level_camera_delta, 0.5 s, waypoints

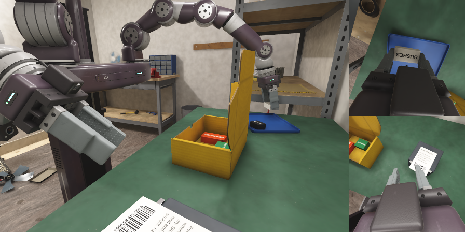R -94 110 234, 76 65 -5, 4 -12 -99, 44. L 409 190 769, 25 97 -4, -8 -2 -100, 65. Base. Camera 1126, -1 29 96, 100 2 0

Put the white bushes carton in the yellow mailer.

R500500500 L322463432493441513496 B500500500
